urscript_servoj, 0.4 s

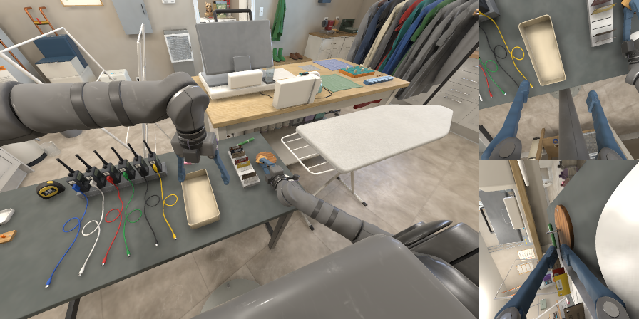R joints -3 43 -25 112 138 41 152, 581 -322 29, 96 -2 -27, -27 1 -96, 8. L joints 104 16 -95 108 -109 103 -144, 416 -22 232, 0 0 -100, -39 -92 0, 124. Camera 96 -26 628, 65 -23 -72, -33 -94 0
servoj([-0.0608, 0.7436, -0.4350, 1.9473, 2.4163, 0.7200, 2.6477]) # right
rq_move(239) # right
servoj([1.8216, 0.2742, -1.6531, 1.8806, -1.9025, 1.7919, -2.5097]) # left
rq_move(0) # left

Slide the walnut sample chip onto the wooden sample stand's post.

servoj([-0.1517, 0.8259, -0.4054, 2.0926, 2.4107, 0.7907, 2.6328]) # right
rq_move(236) # right
servoj([1.8215, 0.2739, -1.6533, 1.8798, -1.9025, 1.7919, -2.5103]) # left
